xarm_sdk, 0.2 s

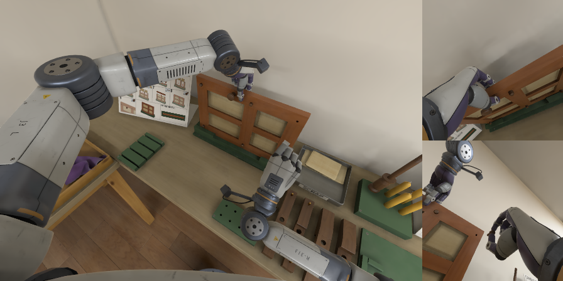R 454 -182 289, 87 -49 -10, 9 -5 99, 2, tips 18 34 106, 18 57 108, 7 45 63, -10 43 56, -22 42 51. L 667 -71 311, 1 -10 -100, -88 48 -6, 19, tips 15 -31 126, 22 -65 128, 4 -65 129, -10 -40 66, -22 -39 59. Base. Head 4 50. Camera 126 5 697, 64 5 -77, 7 -100 0
right.set_servo_cartesian([454.2, -182.1, 289.4, 95.8, -0.3, 60.6])
right.set_gripper_position(13)
right.move_thumb(17.8, 34.2, 106.3)
right.move_index(18.4, 56.9, 108.1)
right.move_middle(6.8, 44.6, 62.5)
right.move_ring(-10.5, 43.2, 55.7)
right.move_little(-21.9, 41.6, 51.0)
left.set_servo_cartesian([666.9, -71.1, 310.7, -176.6, -4.5, -119.0])
left.set_gripper_position(166)
left.move_thumb(14.5, -31.3, 125.9)
left.move_index(22.3, -64.9, 127.7)
left.move_middle(3.6, -65.1, 128.6)
left.move_ring(-9.6, -40.2, 66.1)
left.move_little(-21.5, -39.2, 59.2)
base.move(0.0, 0.0, 0.0)
head.move(4.1, 50.1)

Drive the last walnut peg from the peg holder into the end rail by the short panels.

right.set_servo_cartesian([475.2, -195.3, 296.5, 90.1, -0.2, 60.5])
right.set_gripper_position(0)
right.move_thumb(20.0, 52.9, 94.7)
right.move_index(22.5, 39.2, 95.6)
right.move_middle(6.8, 44.1, 62.7)
right.move_ring(-10.7, 43.6, 55.4)
right.move_little(-21.3, 41.3, 51.8)
left.set_servo_cartesian([667.3, -71.3, 309.8, -176.7, -4.5, -119.0])
left.set_gripper_position(34)
left.move_thumb(16.3, -52.8, 119.3)
left.move_index(21.5, -56.1, 125.6)
left.move_middle(4.2, -54.9, 125.0)
left.move_ring(-9.6, -39.7, 65.5)
left.move_little(-21.4, -39.3, 59.2)
base.move(-0.1, -0.1, 0.0)
